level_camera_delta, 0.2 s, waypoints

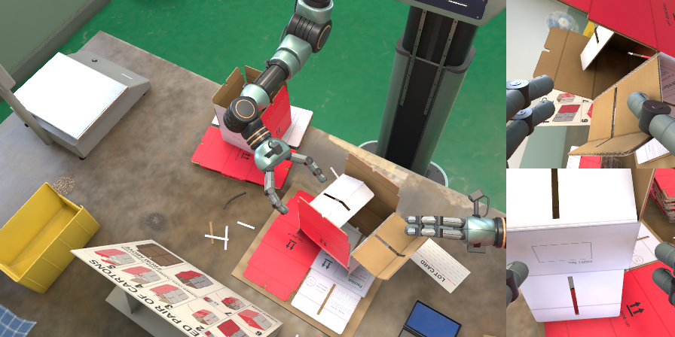R 1 976 511, 57 44 -69, -77 0 -63, 104, tips 0 -61 146, 12 60 147, -12 60 147. L 224 910 382, -97 15 19, 21 93 32, 60, tips 0 39 146, 12 -38 146, -12 -38 147. Base. Camera 1151, -10 85 51, 99 12 0

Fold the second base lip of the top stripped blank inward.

R500500499500502500501t500500500i500500500m500500500 L497504491482522495501t500501500i500500500m500499500 B500499500
